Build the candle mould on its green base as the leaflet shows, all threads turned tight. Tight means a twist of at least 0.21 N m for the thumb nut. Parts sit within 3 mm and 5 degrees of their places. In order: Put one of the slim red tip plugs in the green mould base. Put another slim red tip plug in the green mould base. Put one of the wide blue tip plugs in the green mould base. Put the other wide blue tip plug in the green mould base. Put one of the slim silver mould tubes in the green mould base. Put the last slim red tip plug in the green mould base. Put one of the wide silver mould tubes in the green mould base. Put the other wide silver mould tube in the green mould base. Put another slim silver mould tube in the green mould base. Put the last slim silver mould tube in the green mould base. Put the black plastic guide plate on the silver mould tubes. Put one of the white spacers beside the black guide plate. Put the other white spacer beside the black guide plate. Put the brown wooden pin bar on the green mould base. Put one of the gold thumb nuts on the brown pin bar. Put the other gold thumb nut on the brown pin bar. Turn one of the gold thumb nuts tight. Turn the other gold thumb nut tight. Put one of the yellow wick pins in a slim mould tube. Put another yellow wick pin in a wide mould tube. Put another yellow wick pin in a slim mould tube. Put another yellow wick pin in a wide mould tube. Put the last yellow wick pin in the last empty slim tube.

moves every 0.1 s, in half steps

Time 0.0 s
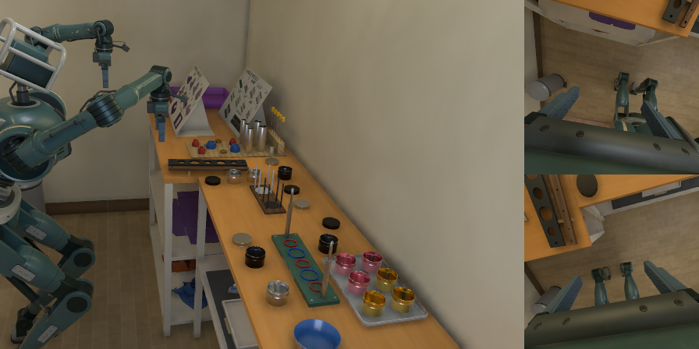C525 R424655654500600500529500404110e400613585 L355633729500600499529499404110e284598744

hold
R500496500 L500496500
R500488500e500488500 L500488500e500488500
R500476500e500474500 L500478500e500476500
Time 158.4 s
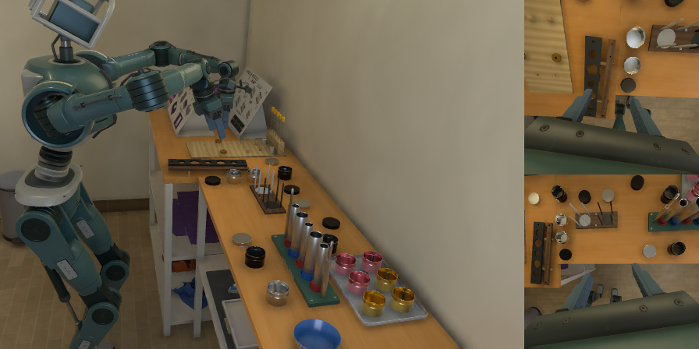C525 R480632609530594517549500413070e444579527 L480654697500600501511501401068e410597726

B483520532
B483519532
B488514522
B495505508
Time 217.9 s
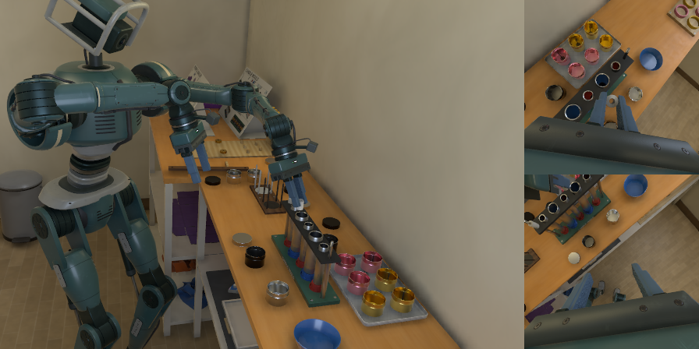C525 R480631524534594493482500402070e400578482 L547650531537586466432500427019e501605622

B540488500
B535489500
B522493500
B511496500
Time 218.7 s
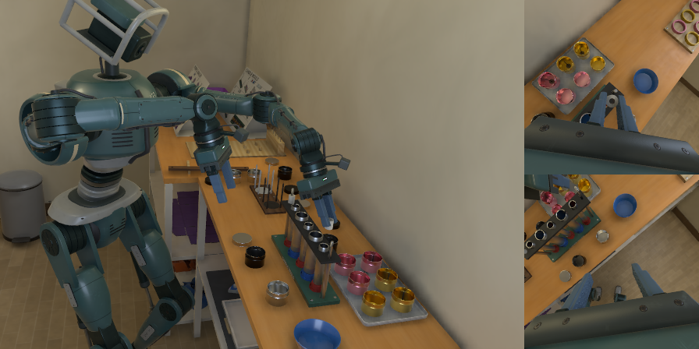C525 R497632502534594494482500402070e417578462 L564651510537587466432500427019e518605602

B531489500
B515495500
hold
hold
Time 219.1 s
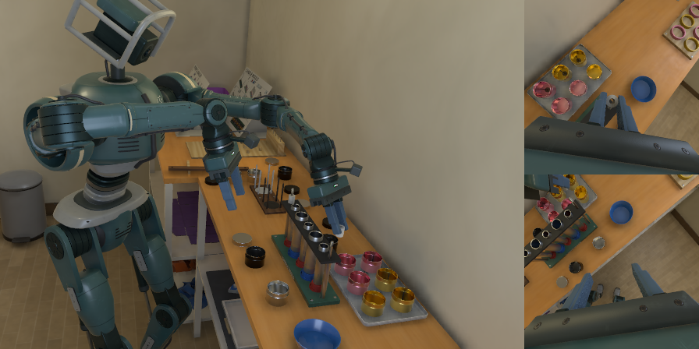C525 R501631497534594494482500402070e423578455 L568651505537587466432500427019e523605594

hold
hold
hold
hold
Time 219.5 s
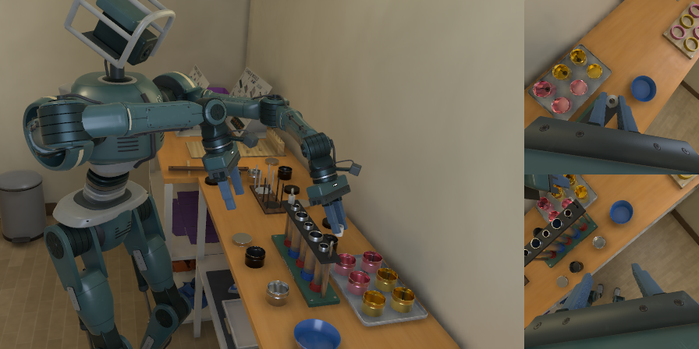C525 R501631497534594494482500402070e423578455 L568651505537587466432500427019e523605595

L487500504
L477502506
L485500505499500498500
hold
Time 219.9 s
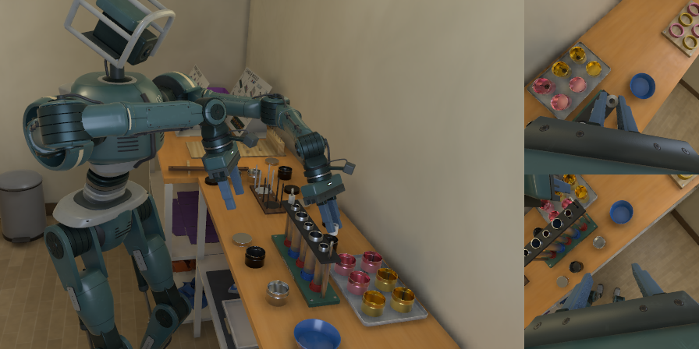C525 R501631497534594494482500402070e423578455 L565651506537586466432500427019e524605597

hold
hold
L500520500
L501538502
L503538501
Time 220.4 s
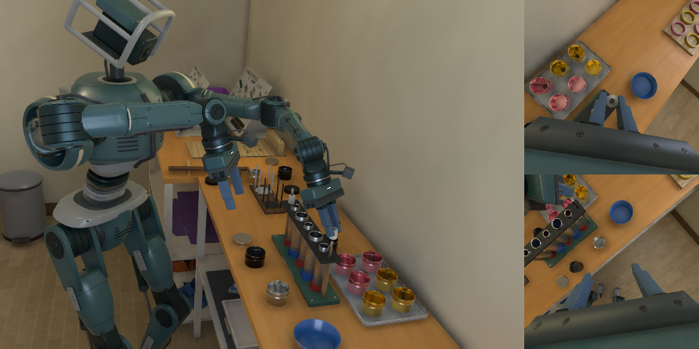C525 R501631497534594494482500402070e423578455 L565655506537586466432500427019e524607597

L501530502
L500524500
L500524500
L500514500
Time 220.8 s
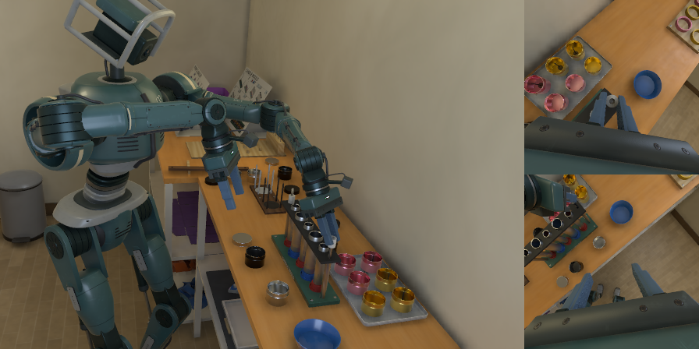C525 R501631497534594494482500402070e423578455 L565662506537586466432500427019e524610597

hold
hold
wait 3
L500498500
hold
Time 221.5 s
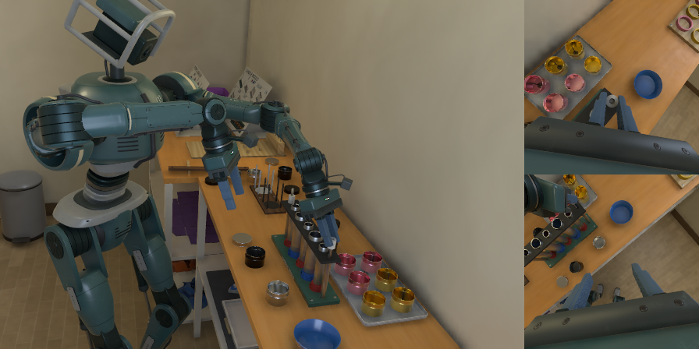C525 R501631497534594494482500402070e423578455 L565662506537586466432500427019e524611597

hold
hold
L500520500
L500538500
L498538501
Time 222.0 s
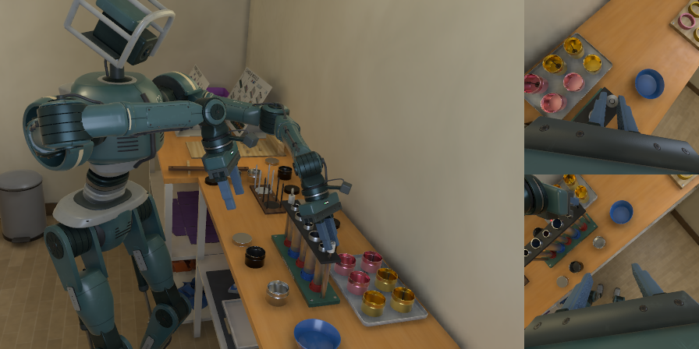C525 R501631497534594494482500402070e423578455 L565666506537586466432500427019e524613597

L498528501e499508498
L497516499e499500498
hold
hold
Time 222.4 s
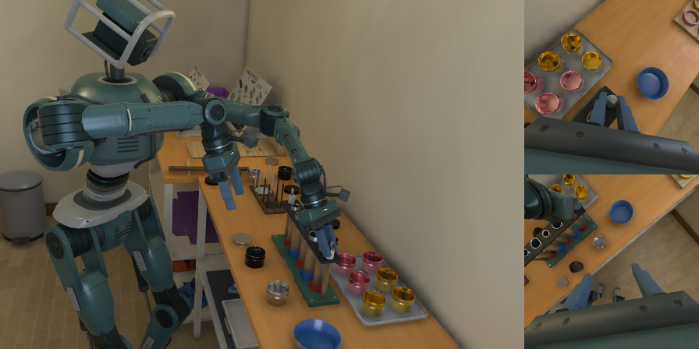C525 R501632497534594494482500402070e423579455 L565670506538586466432501427019e524614597

hold
L497500499501500502510
hold
hold
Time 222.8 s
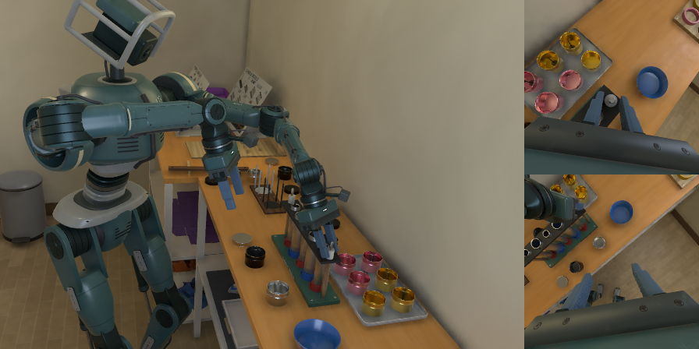C525 R501631497534594494482500402070e423579455 L565670506537587466432500427029e523614596

hold
R505500503500498500500 L503496501
R532500508500492500500 L503474501
R561500518500484500500 L501450502
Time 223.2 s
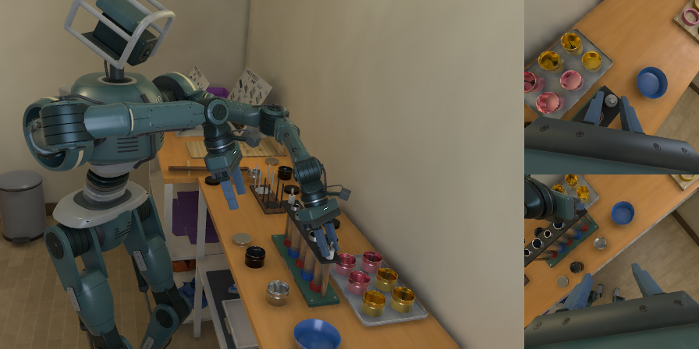C525 R504631498534594495484500401070e425579457 L565667506537587466432500427029e524613597

R573500522500480500500 L499428504504496507500
R568500520500480500500 L498418513509490514507
R542500512500488500500 L488438540513486519500
L480472572515484520500e507470534
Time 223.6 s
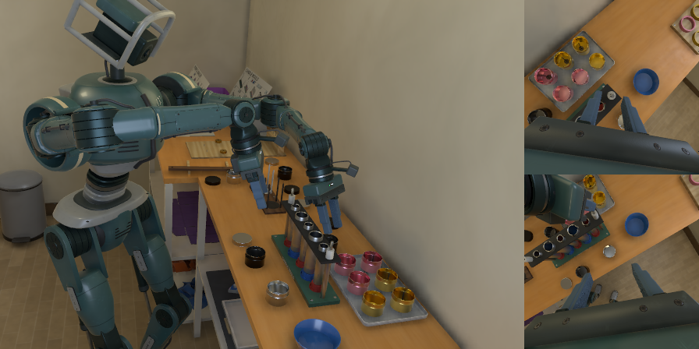C525 R517631502534594500497501400070e435582463 L564652511530592473437498422036e524605597

L478488592515484520500
R500500500 L474498601515484520500
L474504601514484523500
L474504601514484523500
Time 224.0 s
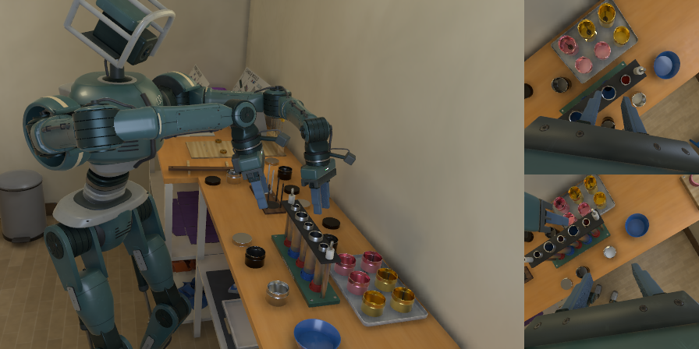C525 R518631502534594499497500400070e435581463 L558651531518597486447498415036e525602610

L472504602515484520500
L475504597515484520500
L481514576513486519500
L485522551509488516500
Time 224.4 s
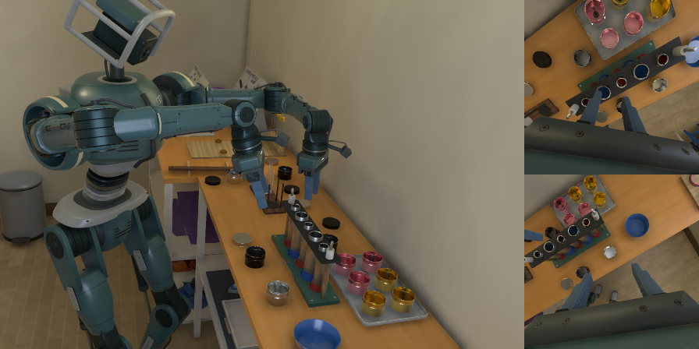C525 R518631502534594499497500400070e435581463 L553652551504600497457499410036e525603623

L491518524507494508500
L498506507503498503500
hold
hold
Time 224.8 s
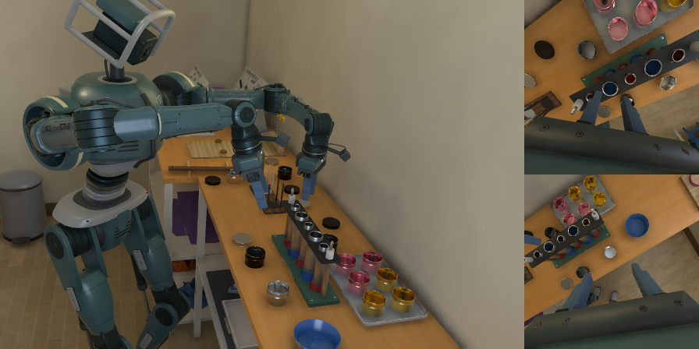C525 R518631502534594499497500400070e435581463 L552654554500600500460500408036e525604625

B499500501
B490502510
B476504523
B466505534
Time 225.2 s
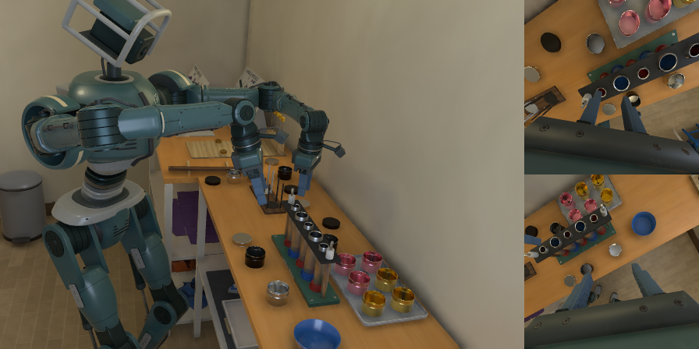C525 R516632512534594501502501400070e435581467 L548654565500600500464500407036e520604631

R494494506497498499500 B466505534
B476504523
B488502511
B488503513
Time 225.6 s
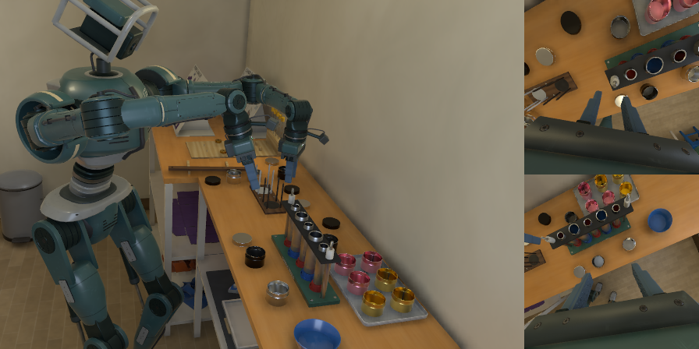C525 R512631525534594503509500400070e434581476 L540654581500600500470500405036e506604647

B477506526
B467509535
B468509532
B481505518
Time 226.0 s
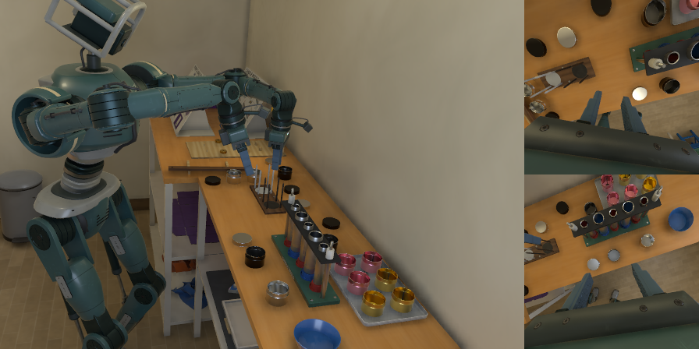C525 R506630546534594506518499402070e434581488 L529653604500600499479499402036e490604665

R506506492 B490503510
B485506517
B473510529
B466512535
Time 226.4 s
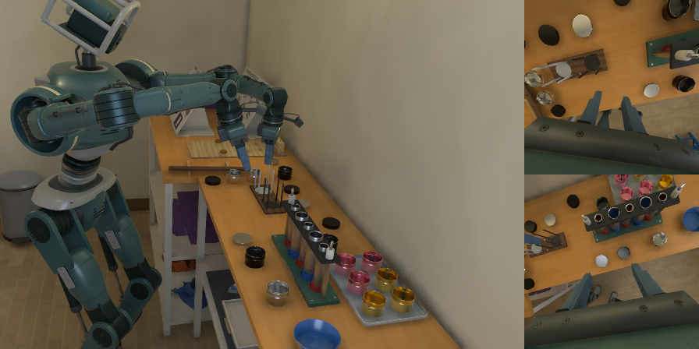C525 R502631559533594508525500403070e434581496 L521654618500600500486500401036e479604676

B472511529
B486506515
B490505511
B482509520
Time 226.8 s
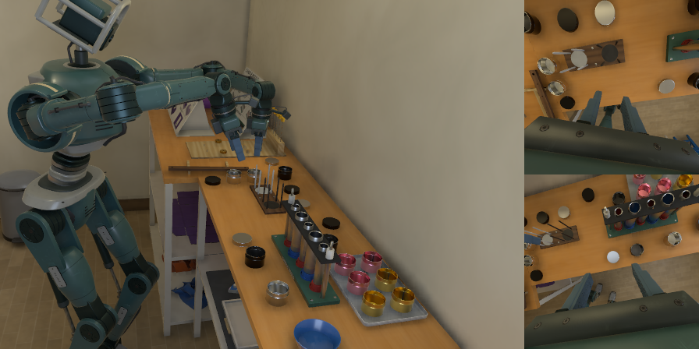C525 R498632571532594511530500405070e432581506 L514654631500600500491500400036e467604688

B471514532
B468515535
B476512526
B489506512
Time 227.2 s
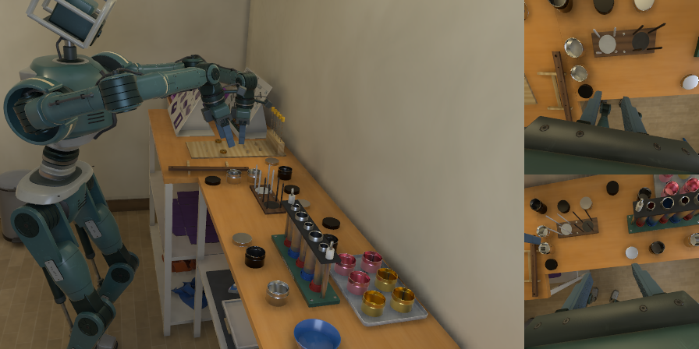C525 R489631592532594513539499408070e430581521 L499654653500600499500499400036e448604705

B490506512
B480512523
B471518534
B472518533
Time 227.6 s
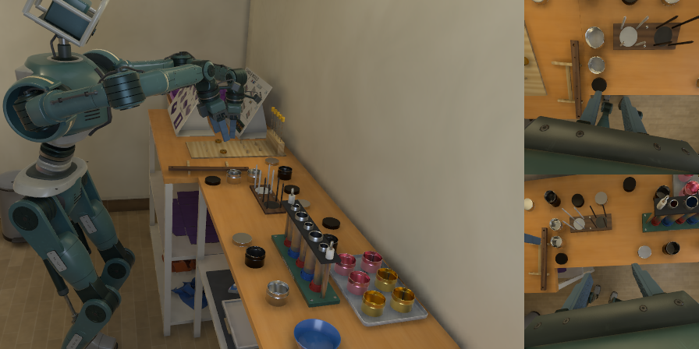C525 R482631608531594515546500411070e429581531 L487654670500600500508500400036e434604716

B481513522
B491506511
B491507512
B482514523
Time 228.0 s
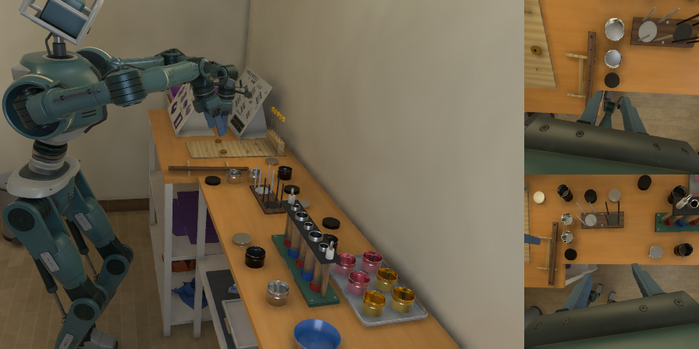C525 R478632617530594517550500413070e427581541 L480654680500600500513500401036e422604726

B474520532
B474520532
B482514522
hold
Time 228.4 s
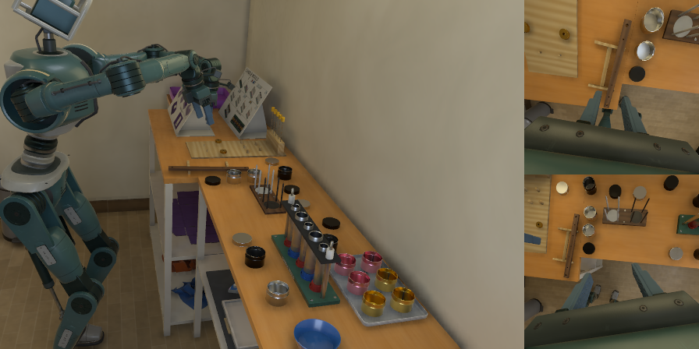C525 R467631637529594519557499418070e424581556 L464654699500600500521499402036e403604740

hold
hold
hold
hold
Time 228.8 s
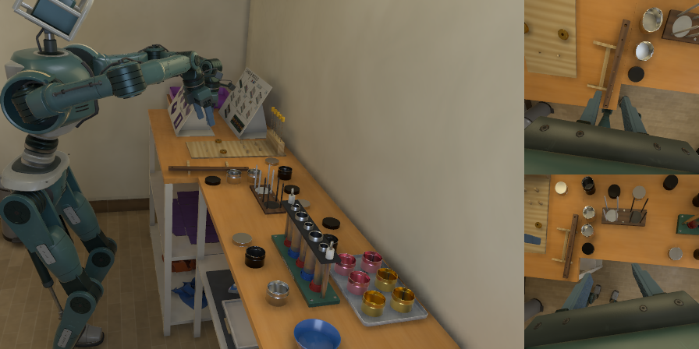C525 R468631636529594519556500417070e424581555 L465654698500600500520500402036e403604739

hold
hold
L502524499
L502552499
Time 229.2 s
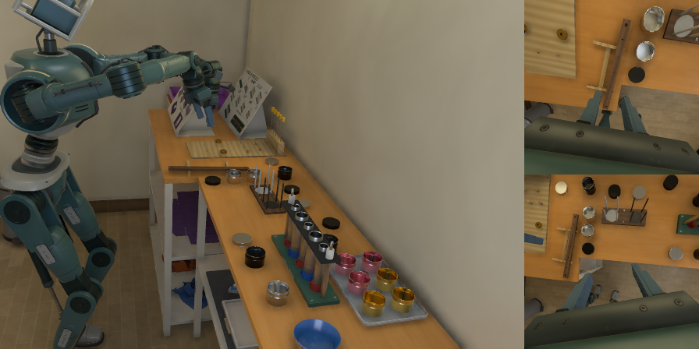C525 R468631636529594519556500417070e424581555 L465658698500600500521500402036e403605739

L503576497
L507590496
L507596496
L505594496e507536489
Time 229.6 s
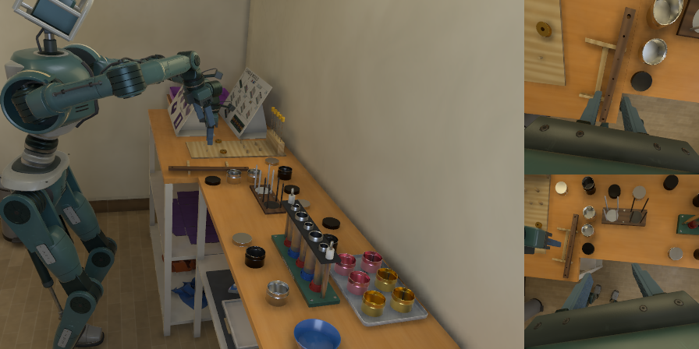C525 R468631636528594519556500417070e424581556 L467677697500600500521500402036e404614738

L505596496e506534487
L505592496
L505578496
L503560497
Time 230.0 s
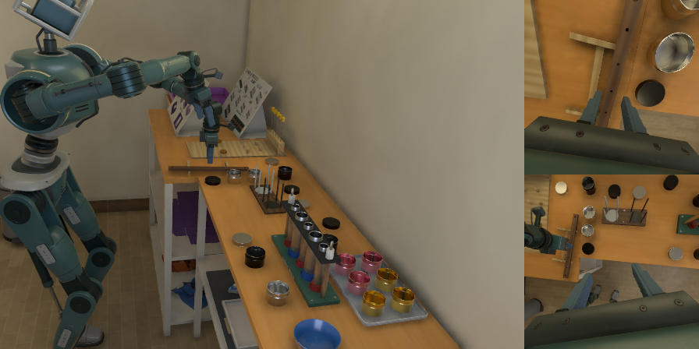C525 R468631636528594519556500417070e424581556 L468696697500600500521500402036e406622735

L501532497
L500508500
hold
L500500500500502500500
hold
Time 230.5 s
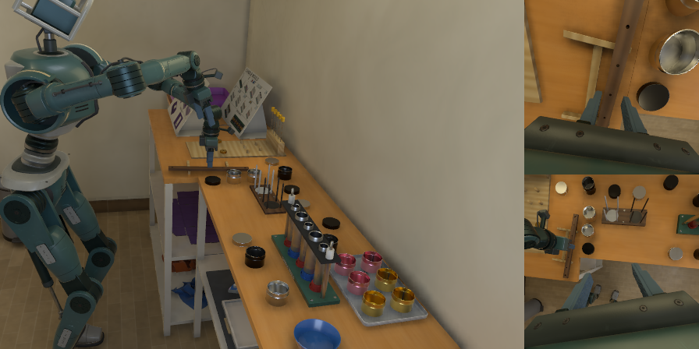C525 R468631636528594519556500417070e424581556 L468699696500600500520500402036e406624734

hold
L499512503500498500500
L497524505
L497528505
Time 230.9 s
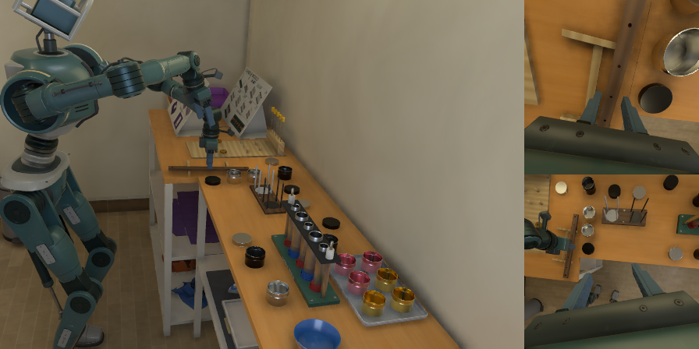C525 R468631636528594519556500417070e424581556 L468702697500600500521500402036e406625734

L500526500
L500516500
hold
L500500500
